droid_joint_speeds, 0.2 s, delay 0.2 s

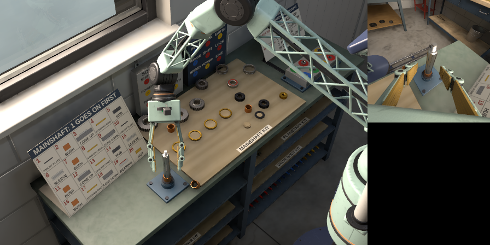R joints -22 54 96 44 62 -151, 622 458 113, -52 45 -72, 65 76 1, 80. Torso joints 153. Camera -238 1136 1531, 50 -45 -74, -68 -73 -2

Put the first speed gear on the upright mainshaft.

[0.00, -0.28, -0.02, -0.09, 0.23, 0.22, 0.44, 0.000]
